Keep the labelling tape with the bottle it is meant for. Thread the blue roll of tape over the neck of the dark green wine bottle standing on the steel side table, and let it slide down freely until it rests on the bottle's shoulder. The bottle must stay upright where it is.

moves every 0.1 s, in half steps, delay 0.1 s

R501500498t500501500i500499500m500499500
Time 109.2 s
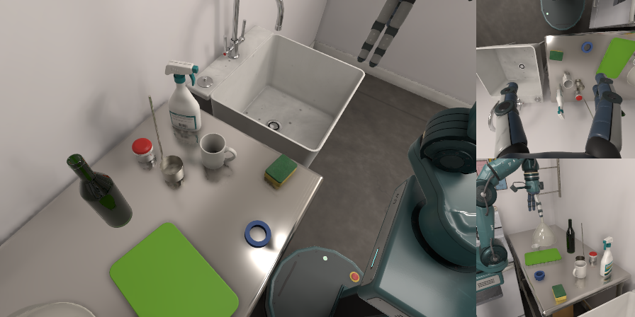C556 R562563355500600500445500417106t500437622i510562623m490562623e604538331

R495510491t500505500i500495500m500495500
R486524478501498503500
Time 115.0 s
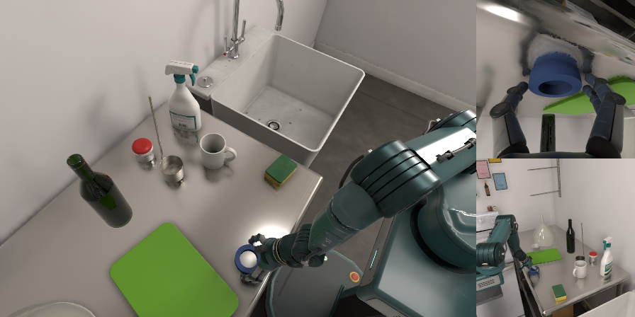C556 R518689296454588508483500401078t500454623i510546623m490545623e561584301

Rt500504500i500488500m500488500
Rt500505500i500488500m500489500
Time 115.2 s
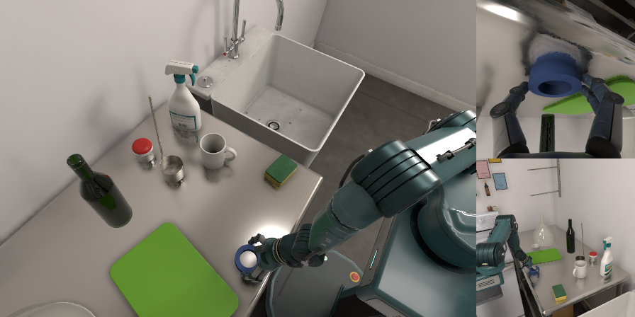C556 R518689296454588508484500401070t500456623i510541623m490539623e561584301

Rt500498500i500499500m500499500
Rt500507500i500496500m500496499
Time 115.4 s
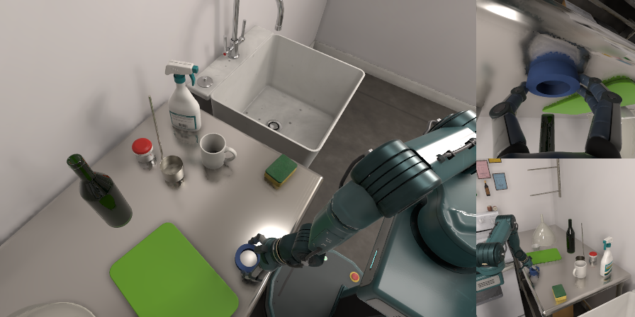C556 R518689296454588508484500401067t500455623i510537623m490536623e561584301

R503500504t500515500i500491500m500491499
Rt500518499i500489499m500489499
Rt500519498i500484498m500483498
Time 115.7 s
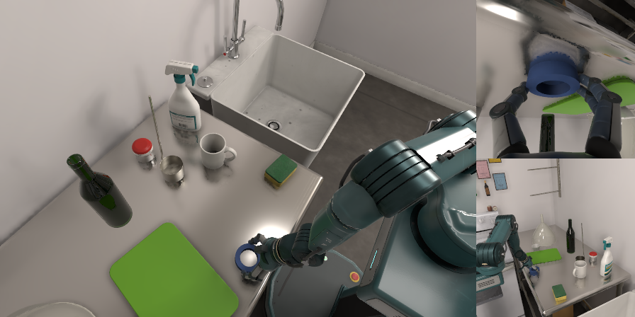C556 R518689296454588508484500401066t500456623i510538623m490537623e561584301

Rt500520498i500483498
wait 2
R502496501
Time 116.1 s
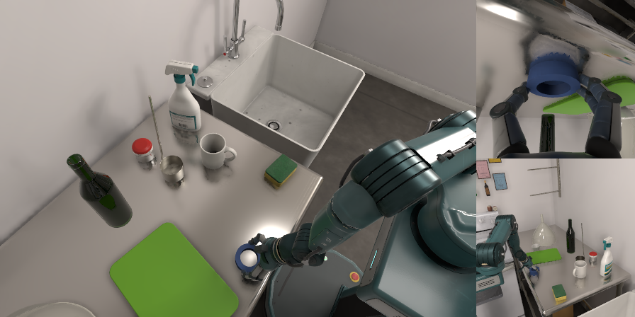C556 R518689296454588508484500401065t500457622i510537623m490536623e561584301

R502484501e503484499
R502468501e501468498
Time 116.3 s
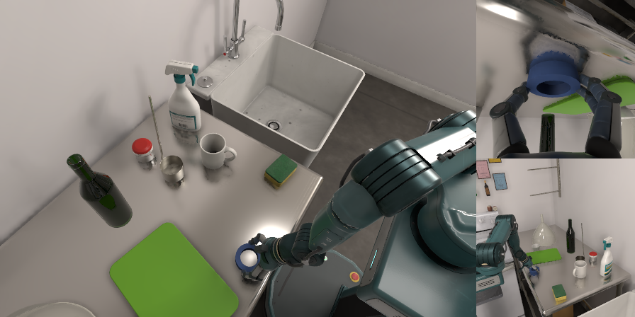C556 R519688296454588508484500401065t500457622i510537623m490536623e561584301

R502456501e498456499
R502446501e500448500
